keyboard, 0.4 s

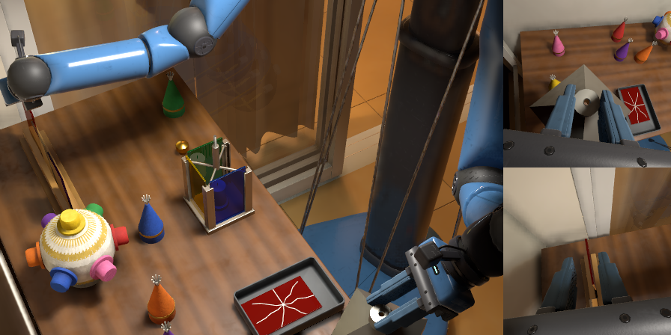R -468 1031 1133, -33 71 62, 88 -1 48, 30. L 180 909 541, -70 70 -12, -16 0 99, 31. Base. Camera 1233, 0 75 67, 100 0 0

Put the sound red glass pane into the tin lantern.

R> a8 f13 w16 L> x31
